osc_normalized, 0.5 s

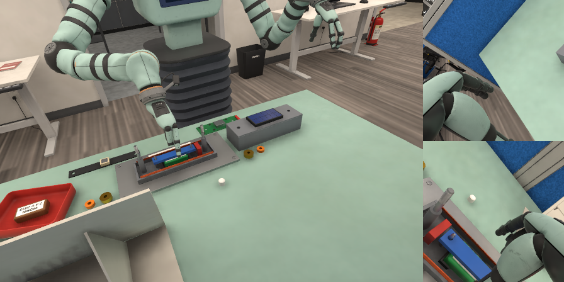R 502 -226 922, -1 -2 -100, 100 3 -1, 61, tips 12 -10 103, 13 89 104, 5 37 62. L 413 329 1054, 0 0 -100, -100 0 0, 81, tips 13 10 103, 18 -89 104, 3 -90 105. Base. Camera 1010 -301 1293, -75 27 -60, 40 91 -9

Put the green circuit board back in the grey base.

[-0.158, 0.257, 0.287, 0.000, 0.000, 0.000, 0.21, 0.004, 0.123, -0.068, 0.000, -0.137, -0.075, 0.000, 0.000, 0.000, 0.000, 0.000, 0.000, 0.000, 0.000, 0.000, -1.00, 0.000, 0.000, 0.000, 0.000, 0.000, 0.000, 0.000, 0.000, 0.000, 0.000, 0.000, 0.000]
